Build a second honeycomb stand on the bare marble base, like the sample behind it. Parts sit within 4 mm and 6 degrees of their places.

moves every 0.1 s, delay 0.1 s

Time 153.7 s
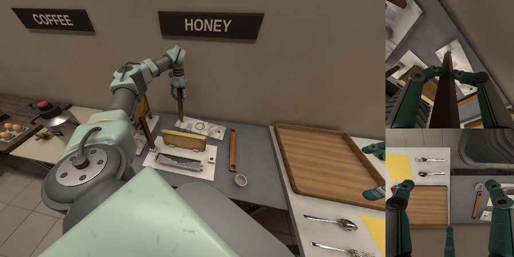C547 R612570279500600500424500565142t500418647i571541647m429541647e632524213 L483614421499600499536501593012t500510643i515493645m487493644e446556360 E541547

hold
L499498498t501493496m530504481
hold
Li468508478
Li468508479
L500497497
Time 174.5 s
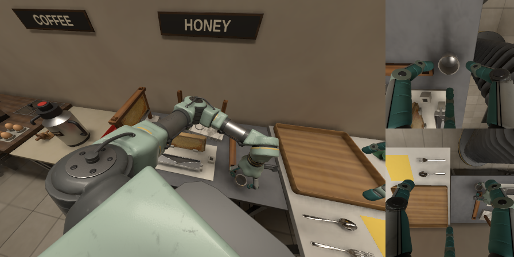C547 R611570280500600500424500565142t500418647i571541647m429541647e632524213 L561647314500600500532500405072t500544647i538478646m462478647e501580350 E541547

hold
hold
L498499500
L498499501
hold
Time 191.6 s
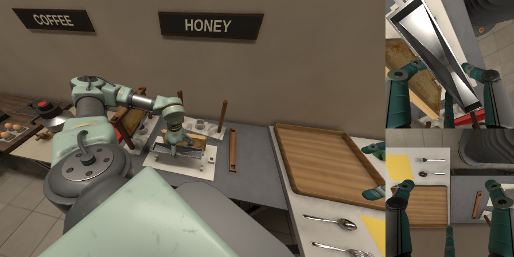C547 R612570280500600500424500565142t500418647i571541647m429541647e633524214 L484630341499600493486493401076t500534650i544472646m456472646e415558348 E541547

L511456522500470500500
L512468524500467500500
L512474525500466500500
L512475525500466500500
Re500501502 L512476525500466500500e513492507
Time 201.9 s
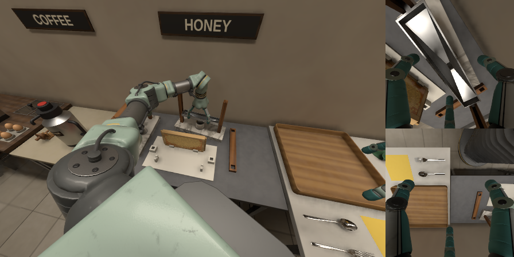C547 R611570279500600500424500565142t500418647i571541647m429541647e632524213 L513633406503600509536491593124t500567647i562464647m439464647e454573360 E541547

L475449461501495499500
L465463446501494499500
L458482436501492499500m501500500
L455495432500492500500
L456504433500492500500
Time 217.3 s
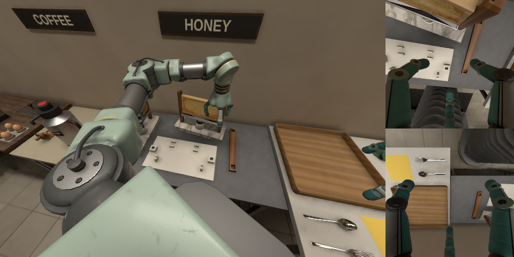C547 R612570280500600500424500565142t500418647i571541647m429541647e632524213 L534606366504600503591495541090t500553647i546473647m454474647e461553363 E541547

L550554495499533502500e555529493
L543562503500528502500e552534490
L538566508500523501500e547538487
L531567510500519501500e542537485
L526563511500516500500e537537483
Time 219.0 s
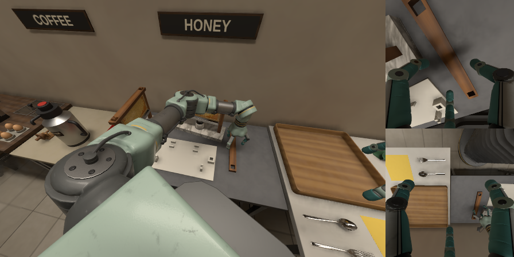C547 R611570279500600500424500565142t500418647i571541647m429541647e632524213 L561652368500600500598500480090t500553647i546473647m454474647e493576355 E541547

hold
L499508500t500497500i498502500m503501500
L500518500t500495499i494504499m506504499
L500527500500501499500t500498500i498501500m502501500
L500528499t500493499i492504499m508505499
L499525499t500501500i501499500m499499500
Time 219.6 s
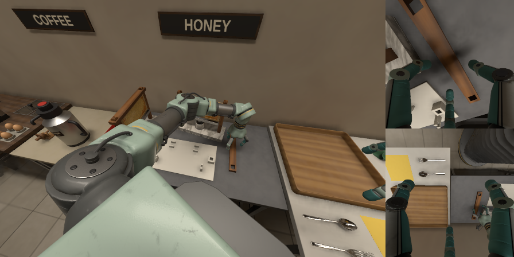C547 R611570279500600500424500565142t500418647i571541647m429541647e632524213 L562657368500600500598500480081t500549646i542476647m458476646e495579353 E541547

L499519499501500500500
L499511499i504498500
Lm498499500
hold
hold
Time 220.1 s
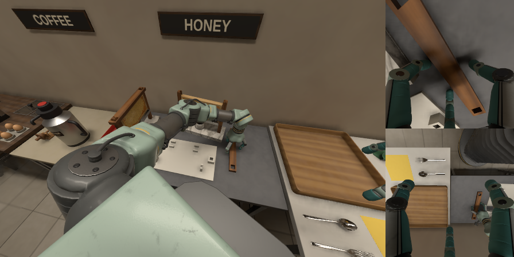C547 R611570279500600500424500565142t500418647i571541647m429541647e632524213 L562665368500600500598500479083t500550646i543475647m458475646e496584351 E541547

Lt500490500i491505500m509505500
Lt500483500i489507500m511506500
Lt500484500i489506500m511506500
Lt500489500i491505500m509505500
Lt500495500
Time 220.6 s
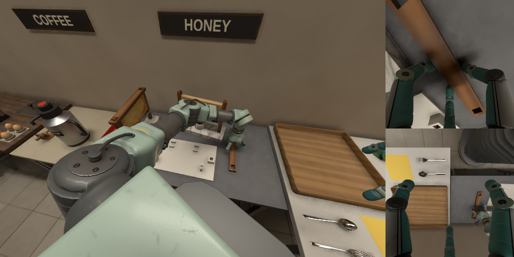C547 R611570279500600500424500565142t500418647i571541647m429541647e632524213 L562665368500600500598500479059t500535647i534481647m467480647e496584351 E541547

Lt500495500i494504500m505504500
Lt500493499i493506499m506505500
Lt500490498i492508498m507507499
Lt500488497i493509497m507508498
Lt500487496i495510497m505509497
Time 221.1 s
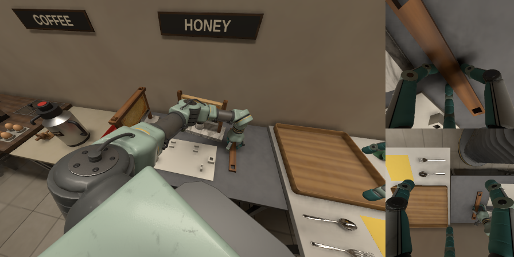C547 R611570279500600500424500565142t500418647i571541647m429541647e632524213 L562665368500600500598500480047t500532648i526483647m474483647e496584351 E541547

Lt500485495i496510497m503510497
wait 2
L499489499
L499478499
L499464500
L498454500
L498444500500499500500
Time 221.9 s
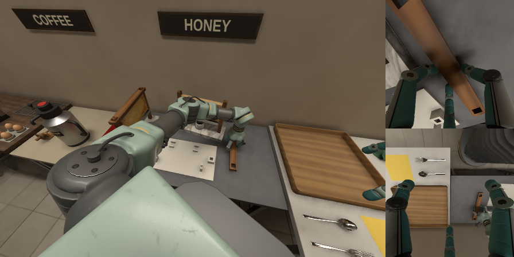C547 R611570279500600500424500565142t500418647i571541647m429541647e632524213 L562660368500600501598500479047t500532647i526483647m473483647e495581353 E541547

L497436500
L497430500500498500500
L496428501500498500500
L496428501499497500500
L496428502
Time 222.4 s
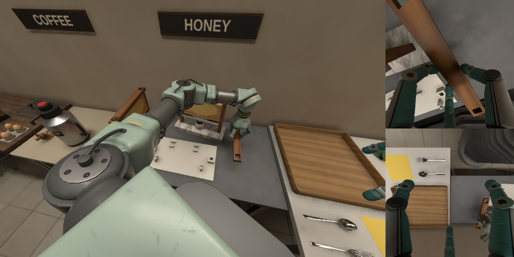C547 R611570279500600500424500565142t500418647i571541647m429541647e632524213 L561635368500600501598500481047t500532647i526483647m473483647e491565358 E541547

L495428502499497500500e499462503
L495428502500497500500e499460500
L493428503500495500500e500461499
L490431506500492500500e499460498
L481439512500485500500
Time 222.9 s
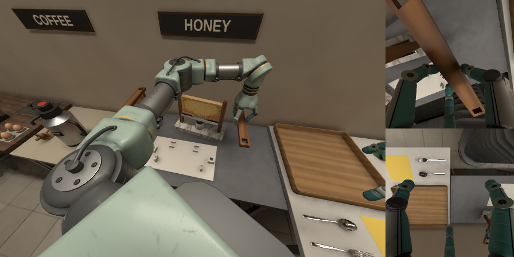C547 R611570279500600500424500565142t500418647i571541647m429541647e632524213 L560608369501600500599499485047t500532647i526483647m473483647e489548359 E541547

L472452520500478500500
L464471525500472500500
L461484529500469500500
L460492529500468500500
L460494529500468500500
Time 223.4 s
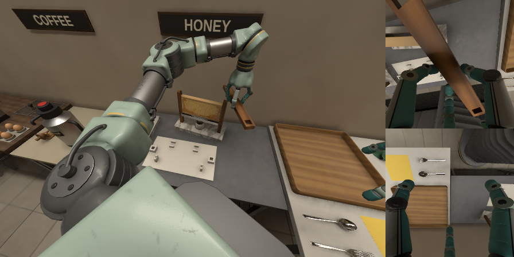C547 R611570279500600500424500565142t500418647i571541647m429541647e632524213 L549588377501600500599499516047t500532647i526483647m473483647e480538360 E541547

L460495529500468500500
L460494529500468500500
L460495529500468500500
L460494528500467500500
L460495528500467500500
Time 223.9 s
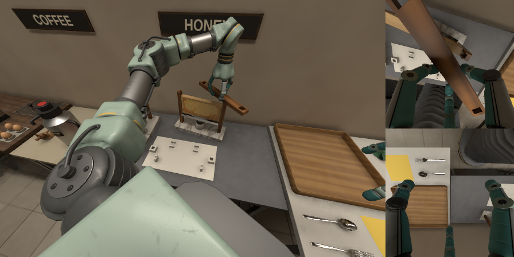C547 R611570279500600500424500565142t500418647i571541647m429541647e632524213 L532586390501600500581499558047t500532647i526483647m473483647e468538361 E541547

L461495528501468500500
L462499528501469500500
L464504526501471500500
L474513518500478500500
L484520510500487500500
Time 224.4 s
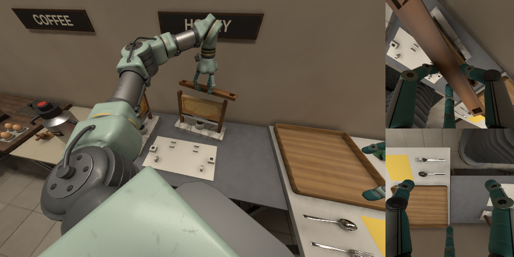C547 R611570279500600500424500565142t500418647i571541647m429541647e632524213 L517586402501600501547499588047t500532647i526483647m473483647e459539361 E541547

L494517503
hold
L500501498
hold
hold
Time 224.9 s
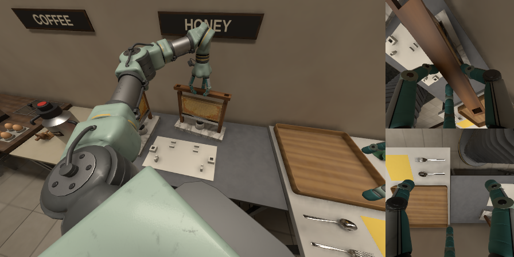C547 R611570279500600500424500565142t500418647i571541647m429541647e632524213 L513592405501600501536499593047t500532647i526483647m473483647e456543361 E541547

L500498498
hold
L501498497
L501498497
hold
hold
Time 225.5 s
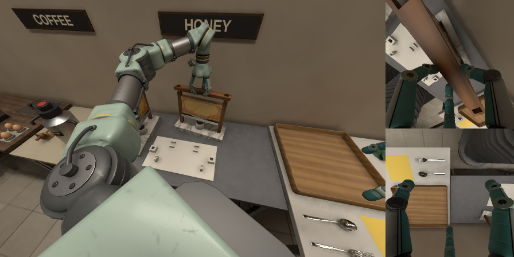C547 R611570279500600500424500565142t500418647i571541647m429541647e632524213 L513592405501600501536499593047t500532647i526483647m473483647e456543361 E541547

hold
L500499498
L500501499
L501504499501500501500
L501505499
L501505499
L500505499
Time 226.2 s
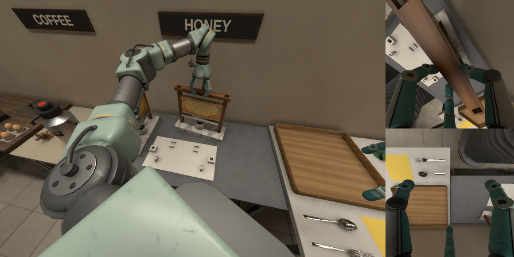C547 R611570279500600500424500565142t500418647i571541647m429541647e632524213 L513593405500600501536499593047t500532647i526483647m473483647e457544362 E541547

L500505498
L500505498
L500505498
L500504499
L500505498
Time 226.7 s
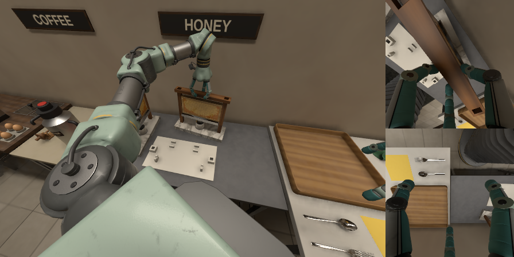C547 R611570279500600500424500565142t500418647i571541647m429541647e632524213 L513596405500600501537499593047t500532647i526483647m473483647e457545362 E541547

L499505498
L499505498
L499505498
L500505498
L500505498
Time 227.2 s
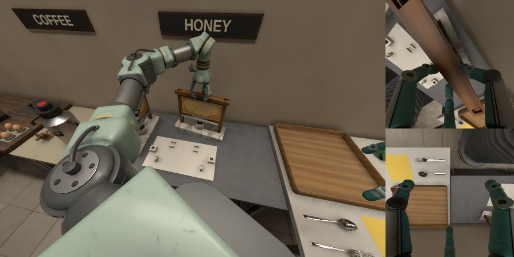C547 R611570279500600500424500565142t500418647i571541647m429541647e632524213 L513599405500600501536499593047t500532647i526483647m473483647e457547362 E541547

L500505499
L500505499
L500504498
hold
hold
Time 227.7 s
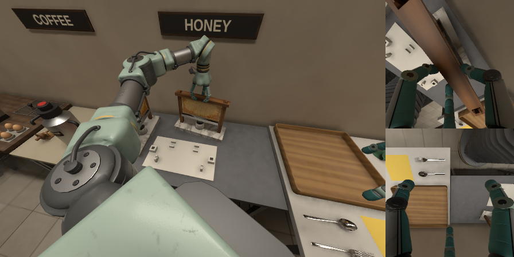C547 R611570279500600500424500565142t500418647i571541647m429541647e632524213 L513602405500600501536499593047t500532647i526483647m473483647e456548362 E541547

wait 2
Lt500499500i501500500m499500500
L499498499t500501500i499500500m500500501
Lt500501500i501500500m499500500
Lt500502500i503499500m498499500
Lt500503500i504499500m496499500
Lt500507499i508497500m492497500
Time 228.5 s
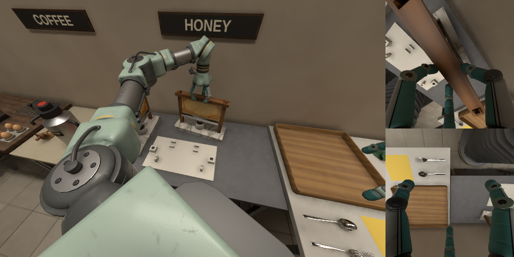C547 R611570279500600500424500565142t500418647i571541647m429541647e632524213 L513602405500600502537499593051t500535648i527482647m473482647e456549362 E541547

Lt500514499i513494500m487494500
Lt500513499i513494500m488494499
hold
Lt500502500
Lm498499500
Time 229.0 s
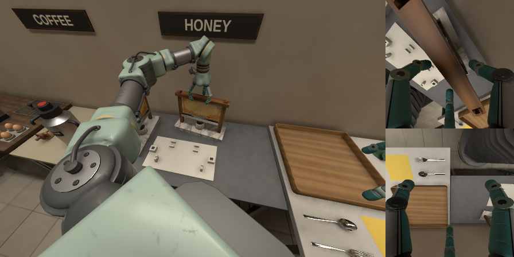C547 R611570279500600500424500565142t500418647i571541647m429541647e632524213 L513602405500600502536499593082t500550647i542475647m458476646e456549362 E541547

L500491498
L500479498
L499463494
L496449488
L491446475
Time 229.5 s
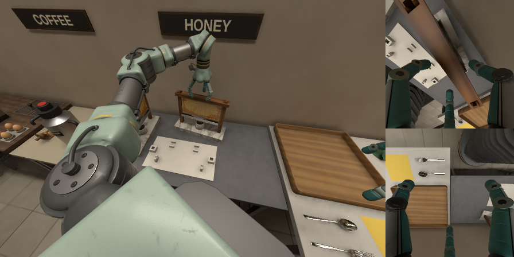C547 R611570279500600500424500565142t500418647i571541647m429541647e632524213 L513597405500600502536499593084t500550647i543475647m457475647e457546362 E541547

L485452460
L480464447e466490493
L478472441
L479478445
L483483454
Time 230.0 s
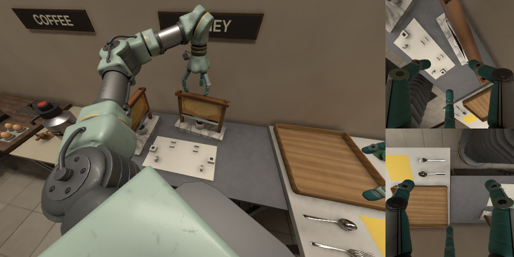C547 R611570279500600500424500565142t500418647i571541647m429541647e632524213 L508579390500600502536498593084t500550647i543475647m457475647e445538359 E541547

L489488467
L494493481
hold
hold
hold
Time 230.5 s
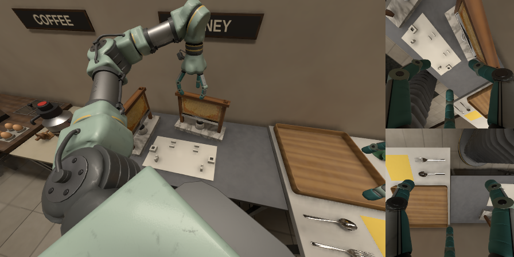C547 R612570280500600500424500565142t500418647i571541647m429541647e632524213 L503574377500600502536498593084t500550647i543475647m457475647e438537357 E541547

hold
hold
hold
hold
hold
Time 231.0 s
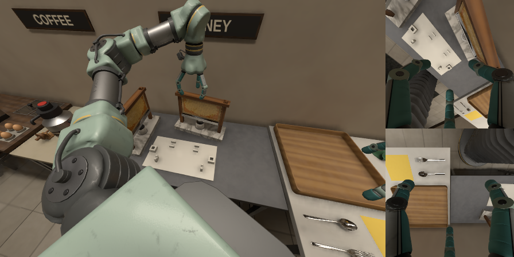C547 R612570280500600500424500565142t500418647i571541647m429541647e632524213 L503575377500600502536499593084t500550647i543475647m457475647e438537357 E541547

hold
hold
hold
hold
hold
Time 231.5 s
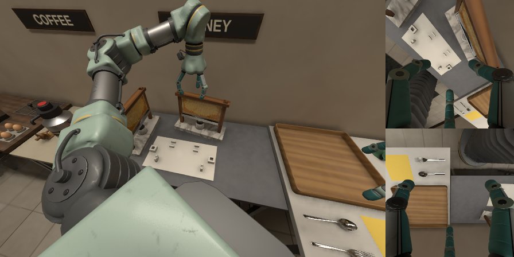C547 R612570280500600500424500565142t500418647i571541647m429541647e632524213 L503575377500600502536499593084t500550647i543475647m457475647e438537357 E541547

done
